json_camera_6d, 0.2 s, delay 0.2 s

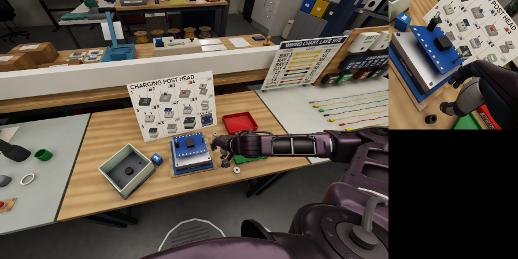R 101 97 593, 0 62 78, -53 -66 53, 36, tips 13 15 104, 20 63 105, 6 64 105, -8 34 54, -18 33 49. Base. Head -13 52. Camera 642, 0 -62 -78
{"arm": {"position": [0.101, 0.097, 0.593], "rotation": [-0.847, 0.415, -0.332, -0.532, -0.664, 0.526], "gripper": 0.036, "thumb": [0.013, 0.015, 0.104], "index": [0.020, 0.063, 0.105], "middle": [0.006, 0.064, 0.105], "ring": [-0.008, 0.034, 0.054], "little": [-0.018, 0.033, 0.049]}, "base": [0.000, 0.000, 0.000], "head": [-0.221, 0.899]}

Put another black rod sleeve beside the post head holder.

{"arm": {"position": [0.021, 0.049, 0.560], "rotation": [-0.846, 0.415, -0.333, -0.533, -0.662, 0.527], "gripper": 0.036, "thumb": [0.013, 0.015, 0.104], "index": [0.020, 0.063, 0.105], "middle": [0.006, 0.065, 0.105], "ring": [-0.008, 0.034, 0.055], "little": [-0.018, 0.033, 0.050]}, "base": [0.000, 0.000, 0.000], "head": [-0.220, 0.899]}
